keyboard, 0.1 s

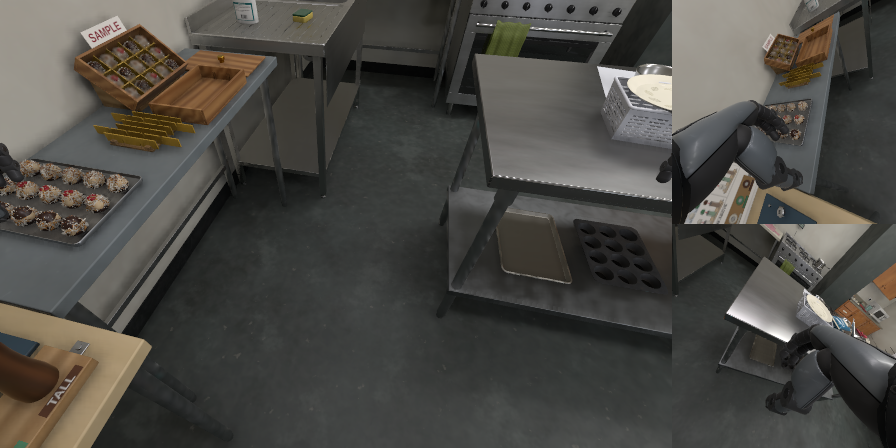R 459 290 311, 1 100 0, 48 -1 88, 60, tips 16 8 123, 27 85 125, 6 85 125, -13 40 66. L -445 287 310, -1 100 0, 47 1 -88, 60, tips 16 -8 124, 27 -85 125, 6 -85 125, -13 -40 66. Base. Head 0 49. Camera 1394, 0 75 66, 100 0 0

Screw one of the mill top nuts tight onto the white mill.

R> x1 B 0 0 2.5
